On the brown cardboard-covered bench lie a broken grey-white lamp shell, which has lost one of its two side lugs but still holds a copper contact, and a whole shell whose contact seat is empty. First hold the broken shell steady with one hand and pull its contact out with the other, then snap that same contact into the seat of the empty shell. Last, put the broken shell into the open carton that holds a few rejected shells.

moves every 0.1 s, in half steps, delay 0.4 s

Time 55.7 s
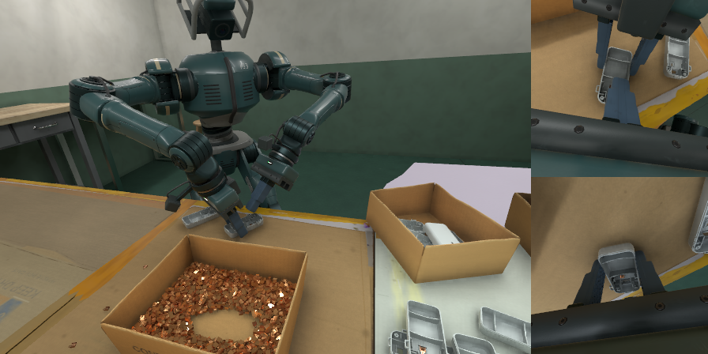C525 R477589375528594518442502581040e399515402 L484580381442570459442500581000e553526466

hold
hold
L499504497
R488540509 L499504502500500500528
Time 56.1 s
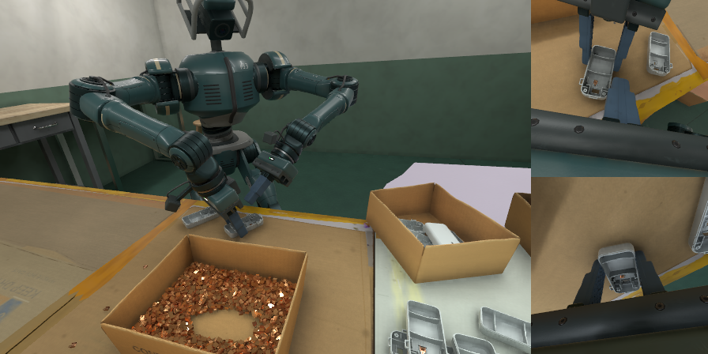C525 R477589375528594518442502581040e400515402 L483579388435561454442499581000e560529472

R493520505 L502500522
R499502502502498505510 L508494543500500500540e528474523
R500496500 L509488553500500500540e533464528
L509486558502500501540
L507488557502500501540
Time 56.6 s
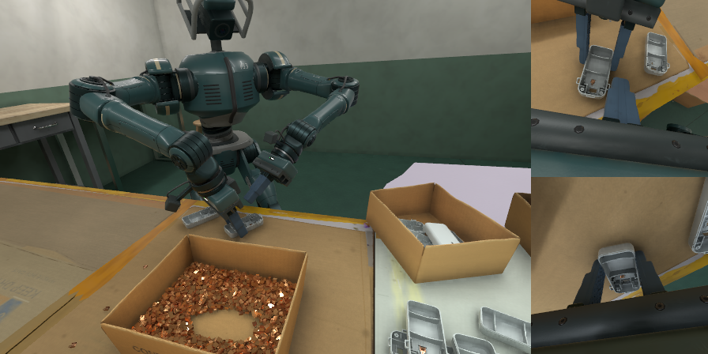C525 R477589375528594518442502581040e400515402 L482579389434560454442499582000e561530473

L508490555500502500534
L508492551
L508492543
L503496527
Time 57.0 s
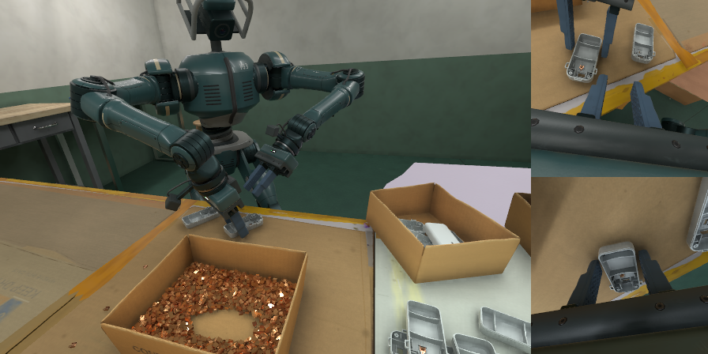C525 R477588375526595519441500581050e400515402 L484577399434560454442499581036e567524479

R500502500499500502500
R500502500492500509500e513480501
R500502500485500519500
R502502501481500526500
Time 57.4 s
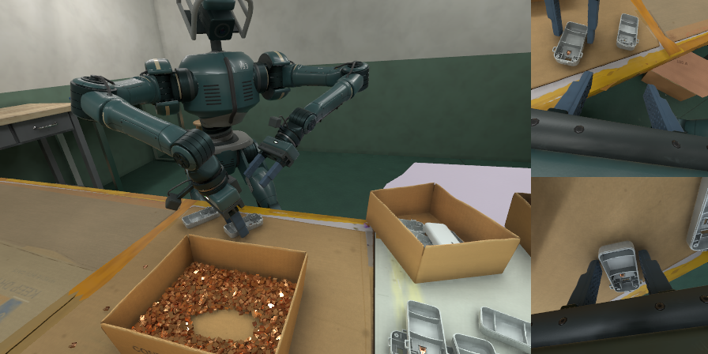C525 R477588375526595519441500581050e401515401 L486575409434560454442499582070e572519485

R500504500480500528500
R501502498480500528500
R501500498481500526500
R498500499481500526500
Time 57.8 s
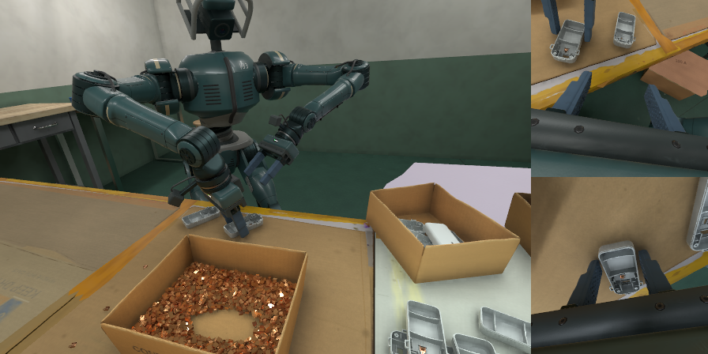C525 R477588375519597514441501581050e403511402 L486574411434560454443499582070e573519486

R500498500481500526500
R500498500480502528500
R501496498482502524500
R500498500488500516500
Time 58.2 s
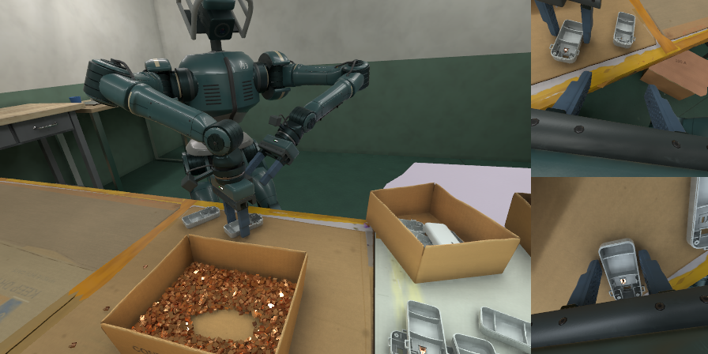C525 R477589375500600500441500581050e413506402 L486574411434560454443499582070e573519486

R500500500
hold
hold
R500500500500500500460
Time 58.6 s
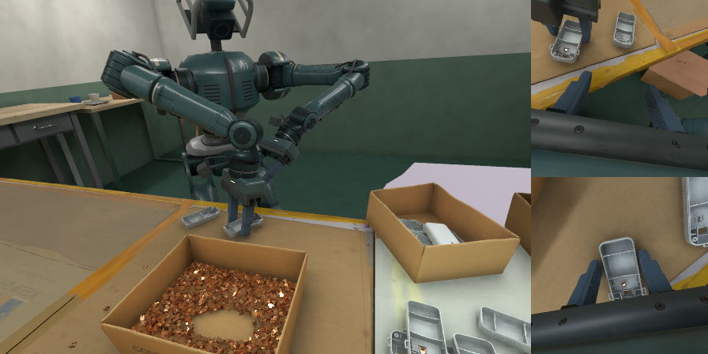C525 R477588375482597486442501581050e422503404 L486574411434560454443499582070e573519486

R500500500500500500460
R500500500500500500460
R500502500500500500460
hold
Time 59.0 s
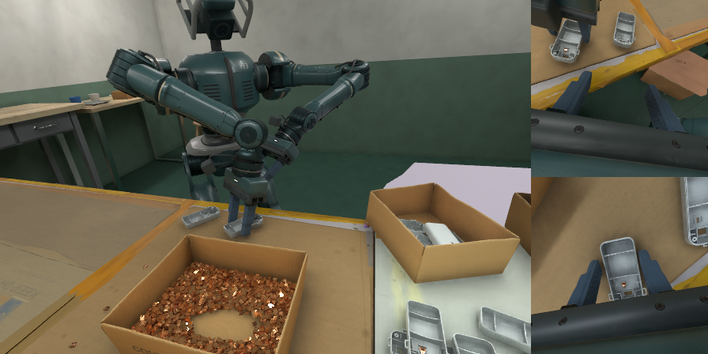C525 R477588375479596484441500581050e424503405 L486574411434560454443499582070e573519486

hold
R500500500500498500500
R503496499500484500500
R504490497500470500500
R505486496500462500500
R505486491500462500500
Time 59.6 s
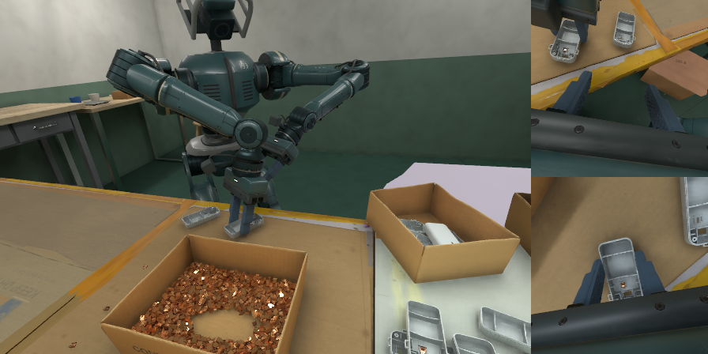C525 R477588375479596484441500581040e424503405 L486574411434560454443499582070e573519486

R506488490500462500500
R509490489500462500500
R511490488500462500500
R511490485500464500500
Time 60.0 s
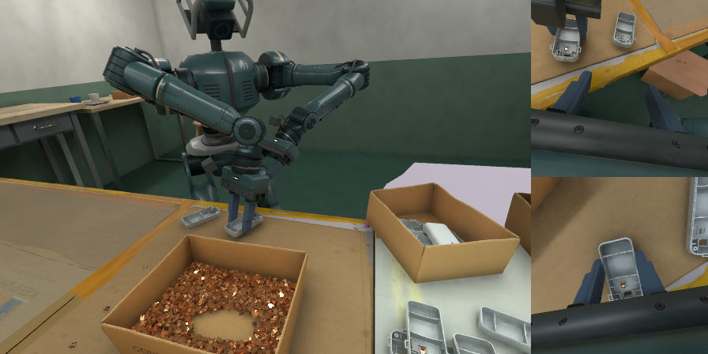C525 R478587375482596481428500569040e422502405 L486574411434560454443499582070e573519486

R511492485498462499500
R512494484498462499500
R512494484500462500500
R513496482500462500500
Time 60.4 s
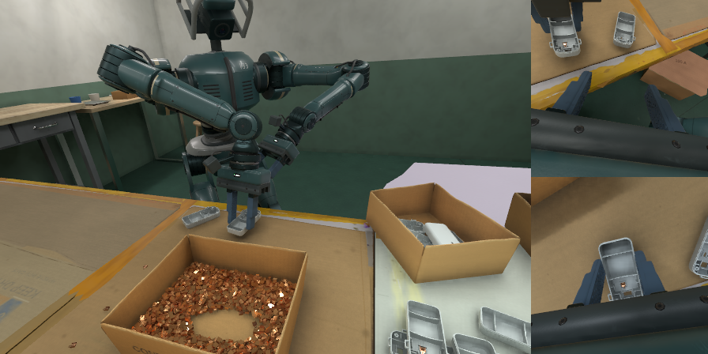C525 R479584372488596476412500547040e420501405 L486574411434560454443499582070e573519486

R514498483500462500500
R515498481500462500500
R515498481500462500500
R515498481498462499500
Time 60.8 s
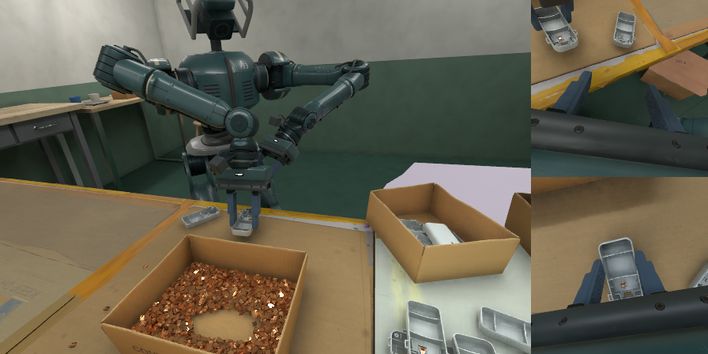C525 R482583369495596473402501521040e418501404 L486574411434560454443499582070e573519486

R515500481498462499500
R514500480499462502500
R515502481500462500500
R514502483500462500500
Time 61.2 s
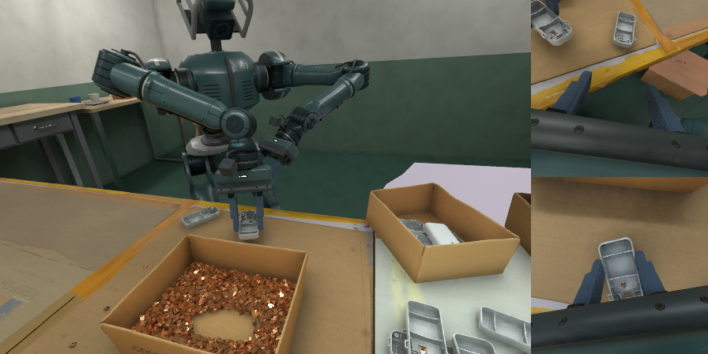C525 R485582365503596473400501494040e417503404 L486574411434560454443499582070e573519486

R513504482500462500500
R514504483498462499500
R513506485498462499500
R513506485499462502500
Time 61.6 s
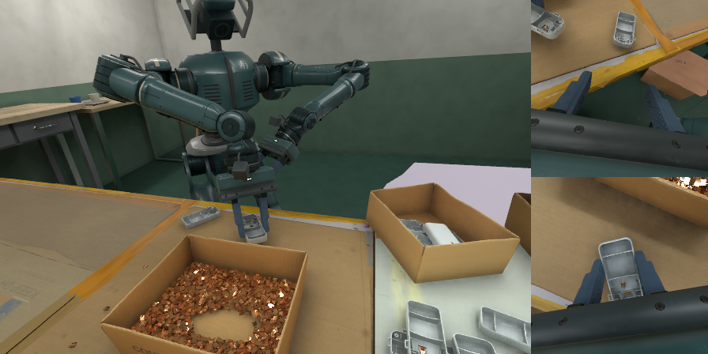C525 R488582361510596475406501467040e417506403 L486574411434560454443499582070e573519486

R512506486499462502500
R513508489500462500500
R509508489500462500500
R509512489500464500500
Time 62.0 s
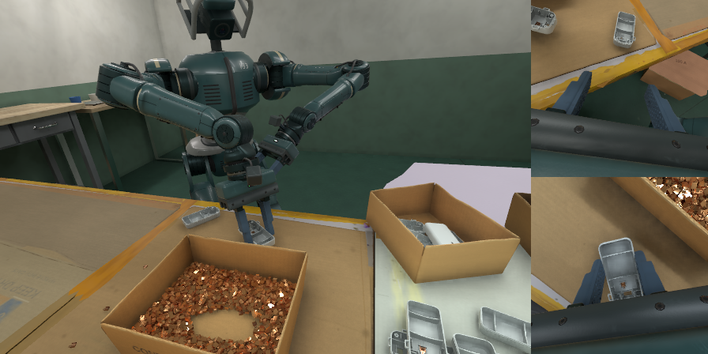C525 R491583358517596478418502443040e417509403 L486574411434560454443499582070e573519486

R509520489500476500500
R509526489500488500500
R507520492
hold
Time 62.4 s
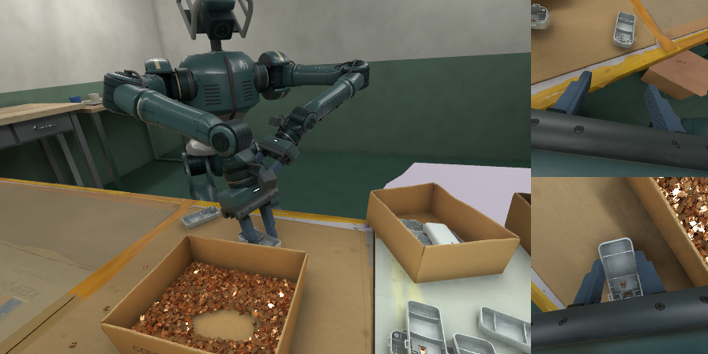C525 R493585355523596483437501423040e419514403 L486574411434560454443499582070e573519486

hold
hold
hold
L500500500
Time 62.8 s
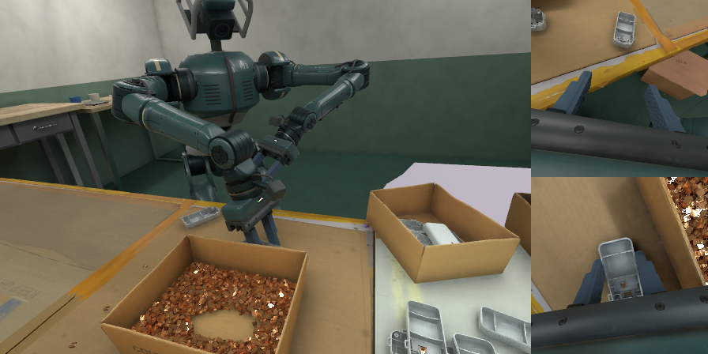C525 R495588353525596486446502416040e422518403 L486574411434560454443499582070e573519486

L501498503
hold
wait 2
R500500500
hold
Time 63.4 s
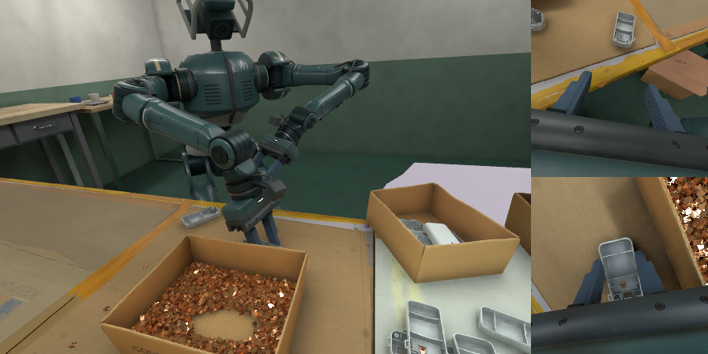C525 R495588353525596486446502416040e422518403 L486574411434560454443499582070e573519486

hold
hold
R500502500500500500518
hold
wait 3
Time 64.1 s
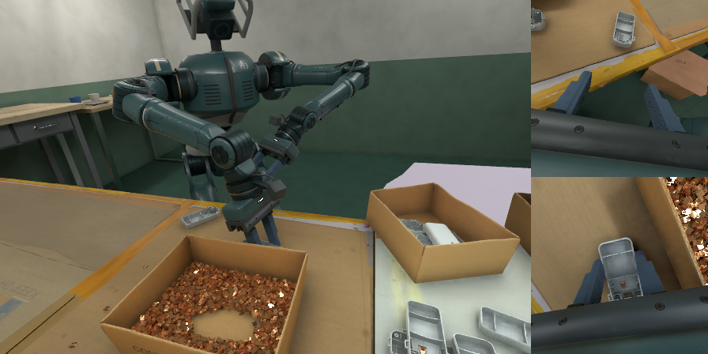C525 R495588353525596486446501416040e422518403 L486574411434560454443499582070e573519486

hold
hold
hold
R497484501
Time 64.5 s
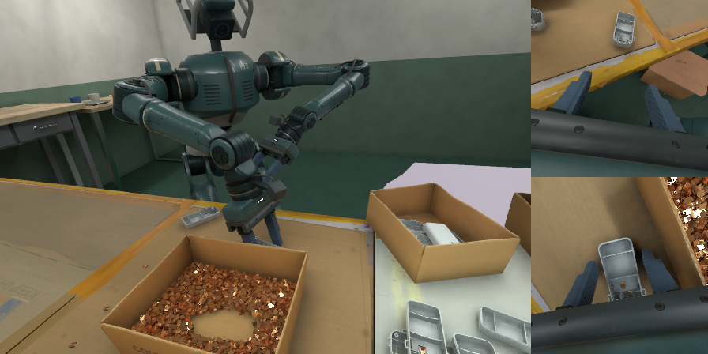C525 R495588353525596486446501416058e422518403 L486574411434560454443499582070e573519486

R490450506
R478418506 L494500494502500497500
R465406505 L476502482505498491500
R452412500 L460504473510498487500
R437422494 L456504468511500485500
R425430490 L456504468511500485500
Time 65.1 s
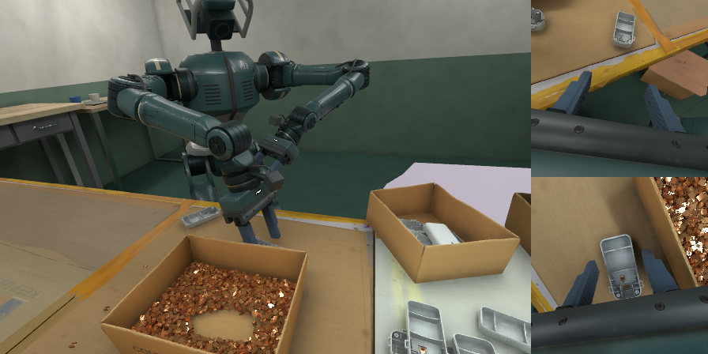C525 R494582353525596486446501416058e420516403 L486574411434560455443499582070e573519486

R417442485 L456504468511500485500
R411452482 L456506468511500485500
R408462480 L457504467511500485500
R404466478 L456504468508500486500
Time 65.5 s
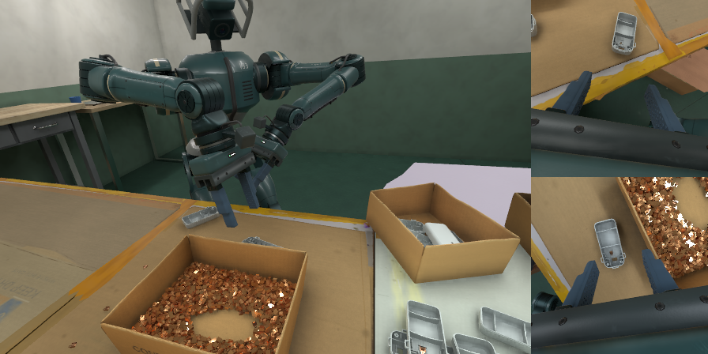C525 R483564353525596486446501416058e408506402 L478575405440568458442499582070e566514477

R401470476 L456502468508500486500
R404472476e446490515 L459504470510500487500
R404474476 L461502471507500492500
R404472476 L468502480502500497500
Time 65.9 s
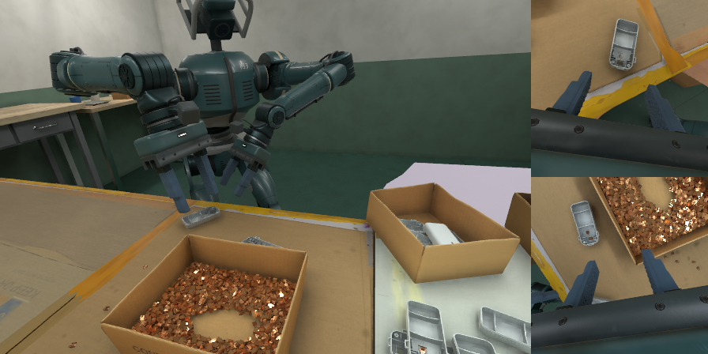C525 R464554349525596486447501415058e394501404 L469576399447577464442499582070e554511466

R403470477 L483500490
R404466478
R406460479
R424462485
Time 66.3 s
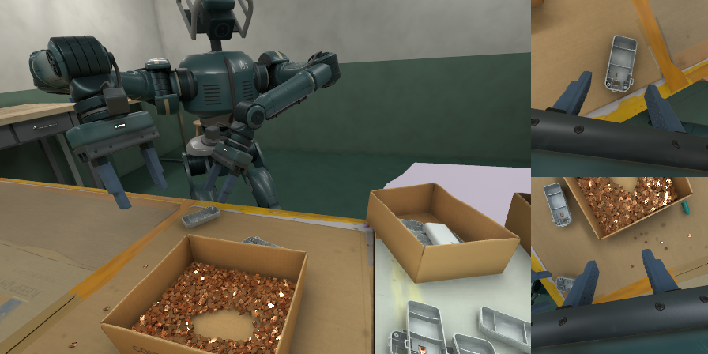C525 R444548344525596486447501415058e381500407 L460577392453583468442499582070e541511459

R457476492
hold
hold
hold
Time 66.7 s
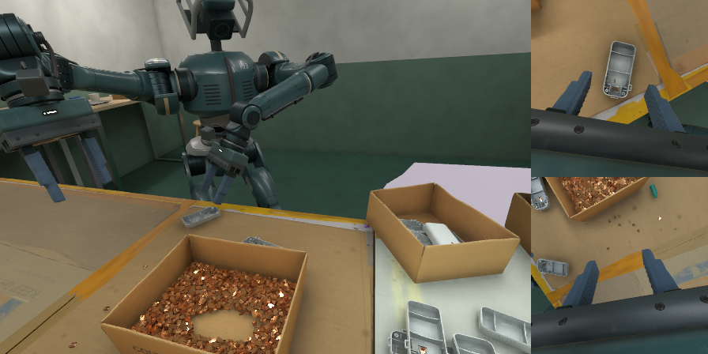C525 R424541340525596486447501415058e373500411 L459576392454583468442499582070e538511458

L489520491501500498494
L478540483502500497490
L473546483
L478538483
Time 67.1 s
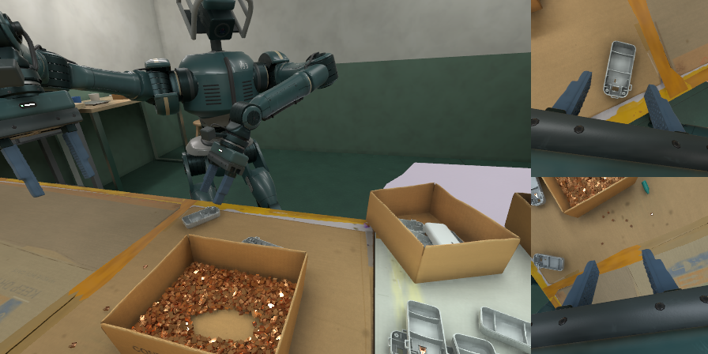C525 R421539339525596486447501415058e371499412 L459576392454583468442499582070e538511458

L483530486
L487524490
L493514496
hold
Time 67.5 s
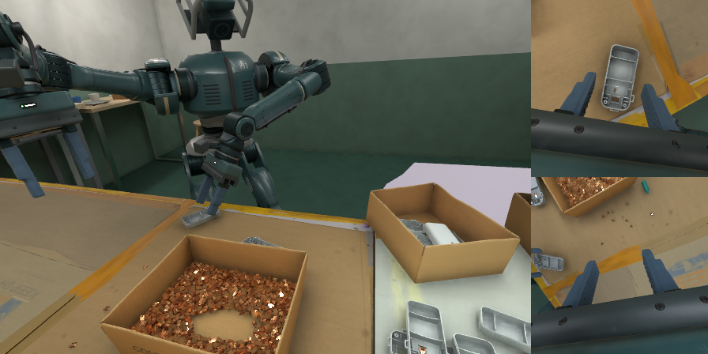C525 R421539339525596486447501415058e371499412 L455584389455584469442499582060e533516455

hold
L500500500
L500500500500500500460
L500500500500500500460
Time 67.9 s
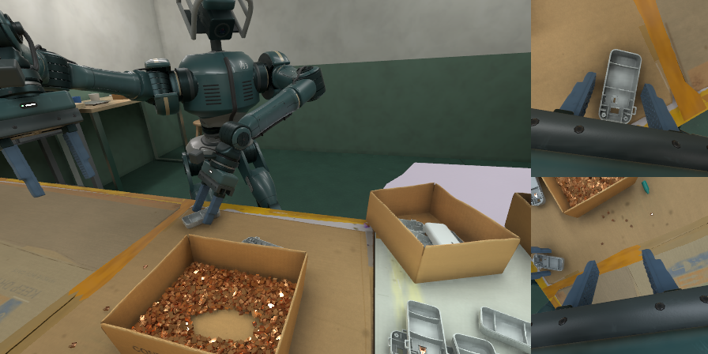C525 R421539339525596486447501415058e371499412 L453588387455584469442499582060e529520454

L500500500500500500460
L500500500500500500460
L500500500500500500490
L500500500500500500490
L500500500500500500490
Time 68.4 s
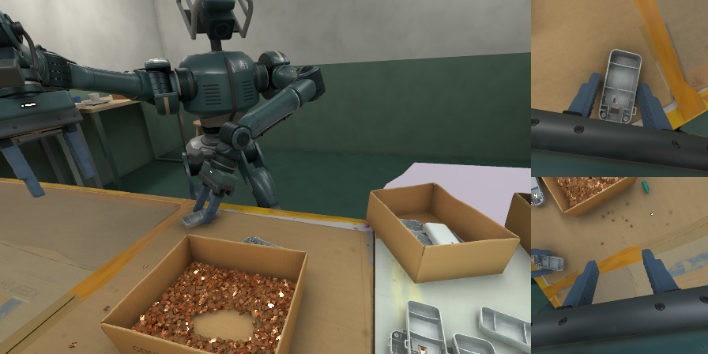C525 R421539339525596486447501415058e371499412 L453588387455584469442499582045e529520454

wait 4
L515458494500486500500
L533420491500472500500e520420509
L556406486498468499500e531414515
L573422484501470498500e538434522
L587436480501472498500e544452525
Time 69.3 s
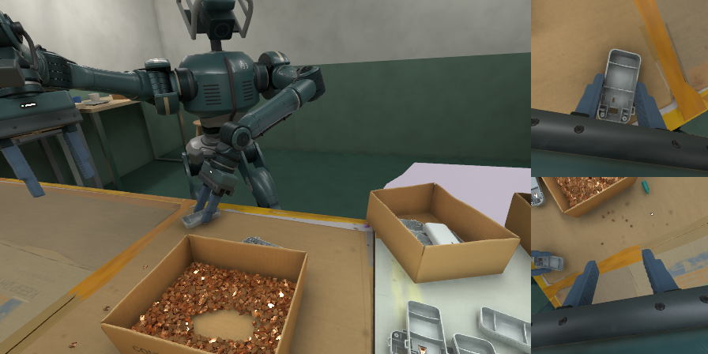C525 R421539339525596486447501415058e371499412 L453588387455584469442499581040e529520454

L594446480500474500500e548460529
L600456478500476500500
L604464478500476500500
L604472478500476500500
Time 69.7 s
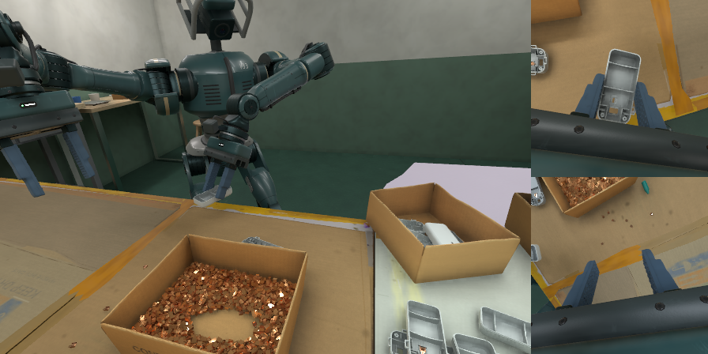C525 R421539339525596486447501415058e371499412 L465570384464584459425500566040e535505457

L609476478500478500500
L610480477501478498500
L610482477499478497500
L607486477498478499500
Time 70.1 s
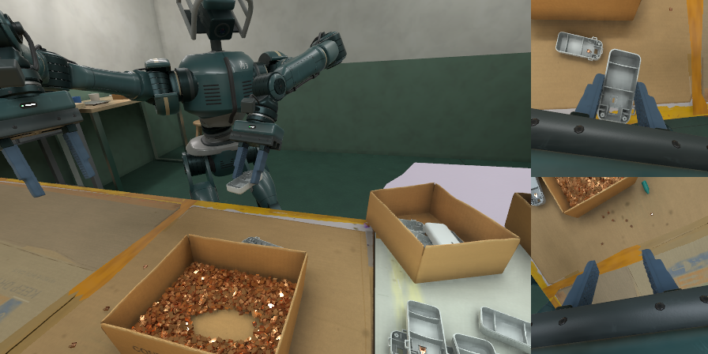C525 R421539339525596486447501415058e371499412 L486561380471584453414500552040e545498463

L610490477500478500500
L609494478500478500500
L611496478500478500500
L610500479498478499500
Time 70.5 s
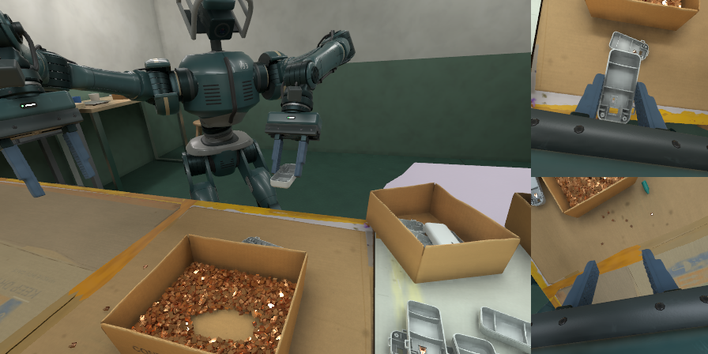C525 R421539339525596486447501415058e371499412 L509557375480584449407501537040e552497468

L611504478500476500500
L610508477501474498500
L607512477501472498500
L595518482499470497500
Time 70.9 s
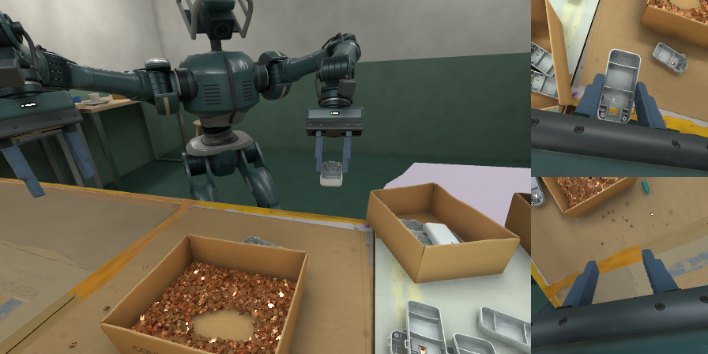C525 R421539339525596486447501415058e371499412 L532555370488584446402500522040e558500472

L580522485498472499500
L556526490498482499500
L536526493
L516518495
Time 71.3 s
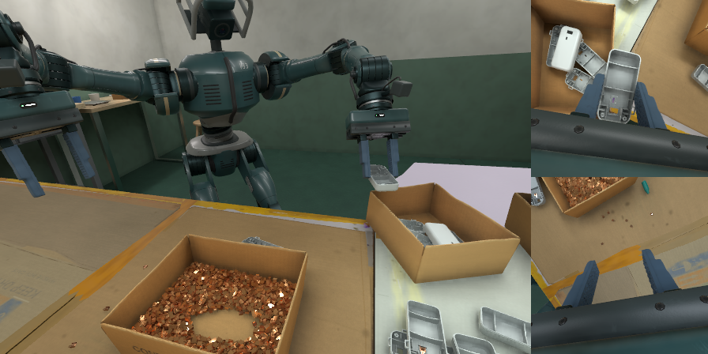C525 R421539339525596486447501415058e371499412 L555557366499584446400501504040e558504471

hold
hold
hold
hold
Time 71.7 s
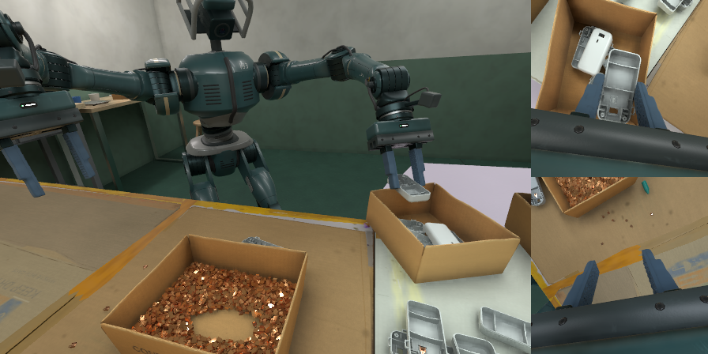C525 R421539339525596486447501415058e371499412 L565563364505584445400501493040e557508469

L503528499
L503556499
L503566499
L503550499
L503538499
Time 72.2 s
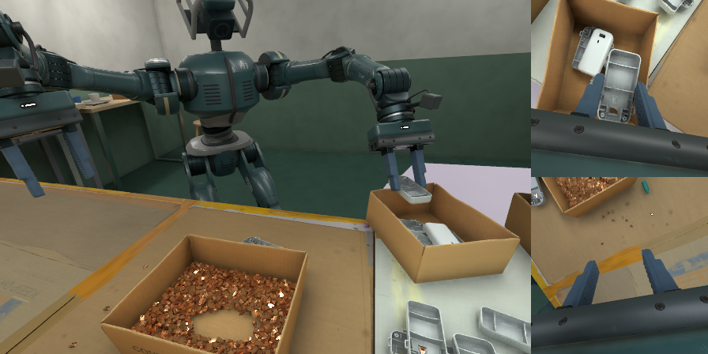C525 R421539339525596486447501415058e371499412 L565563364505583445400501493040e557509469

L503532499
L500520500
hold
hold
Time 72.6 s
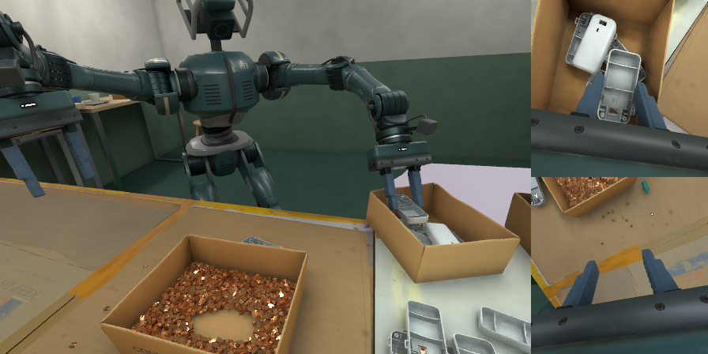C525 R421539339525596486447501415058e371499412 L566575364505583445400501493040e556515468

hold
L500502500
L500504500
L500510500
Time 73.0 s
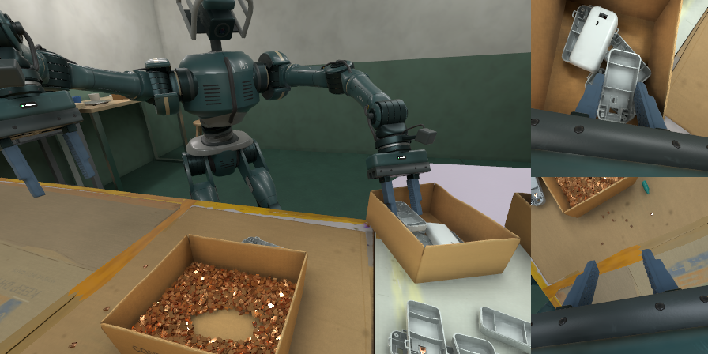C525 R421539339525596486447501415058e371499412 L566578364505583445400501493040e556518467

L500512500
L500512500
L500512500
L500516500
L501500503
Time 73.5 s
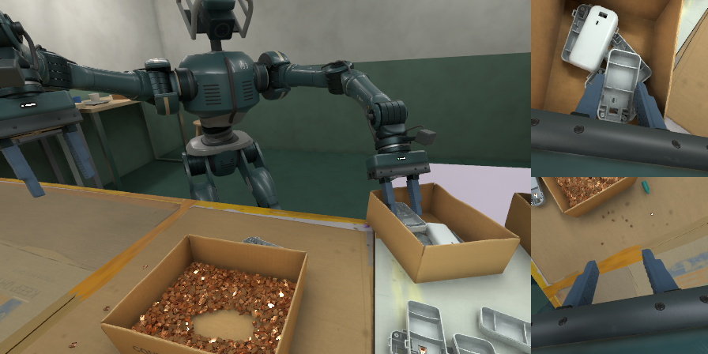C525 R421539339525596486447501415058e371499412 L566579364505583445400501493040e555518467

L500494500
hold
hold
hold
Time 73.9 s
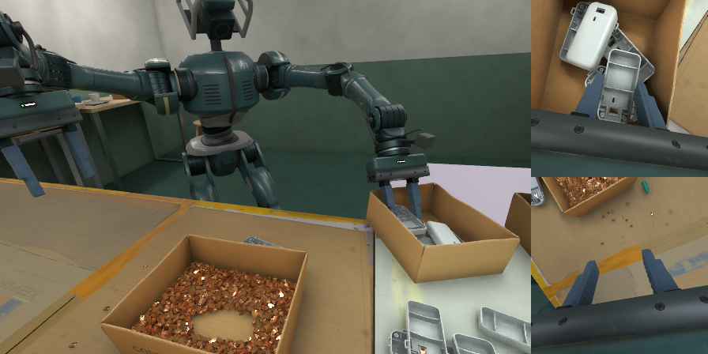C525 R421539339525596486447501415058e371499412 L566581364505583445400501493040e555519467

hold
L499502502
L500504500
L502508501
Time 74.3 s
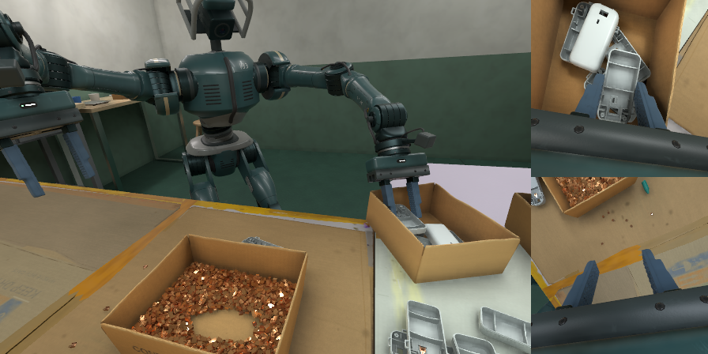C525 R421539339525596486447501415058e371499412 L566580364505583445400501493040e555519467

L500508500
L500508500
L500508500
L500508500
L500508500
